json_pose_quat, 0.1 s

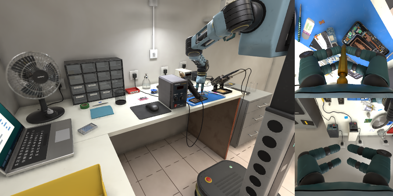R 471 -223 1169, 57 0 -82, 0 100 0, 13, tips 19 -15 109, 19 15 109, -19 15 109, -19 -14 109. L 456 -23 790, 0 0 -100, -67 74 0, 5, tips 19 10 109, 19 -11 109, -19 -6 108, -19 6 108. Base. Camera -353 844 1214, 82 -41 -39, -46 -89 -2
{"right": {"position": [0.471, -0.223, 1.169], "rotation": [0.300, -0.001, 0.954, 0.001], "gripper": 0.013, "thumb": [0.019, -0.015, 0.109], "index": [0.019, 0.015, 0.109], "middle": [-0.019, 0.015, 0.109], "ring": [-0.019, -0.014, 0.109]}, "left": {"position": [0.456, -0.023, 0.790], "rotation": [0.001, 0.360, -0.933, 0.000], "gripper": 0.005, "thumb": [0.019, 0.010, 0.109], "index": [0.019, -0.011, 0.109], "middle": [-0.019, -0.006, 0.108], "ring": [-0.019, 0.006, 0.108]}, "base": [0.000, 0.000, 0.000]}

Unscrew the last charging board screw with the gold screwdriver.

{"right": {"thumb": [0.019, -0.015, 0.110], "index": [0.019, 0.015, 0.110], "ring": [-0.019, -0.015, 0.110]}, "left": {"gripper": 0.000, "thumb": [0.019, 0.007, 0.107], "index": [0.019, -0.005, 0.104], "middle": [-0.019, -0.004, 0.107], "ring": [-0.019, 0.004, 0.107]}}
